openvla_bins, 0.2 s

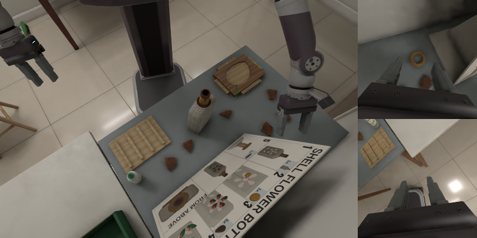R -425 -128 603, 24 70 67, -96 25 9, 44. L 375 37 628, 9 89 45, -99 12 -3, 68. Base. Camera 675, -2 -39 -92

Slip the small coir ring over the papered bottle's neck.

128 128 128 128 128 128 119 128 138 131 128 128 128 184 128 128 128
